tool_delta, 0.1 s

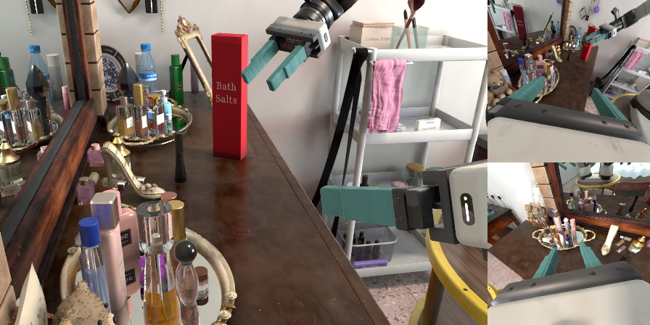R 33 185 811, -59 54 -60, -73 -4 69, 50. L 134 183 365, -39 40 83, 91 3 41, 110. Camera 1305, 0 40 92, 100 -1 0

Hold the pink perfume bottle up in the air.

R518507552498489503500 L500500500500500500500
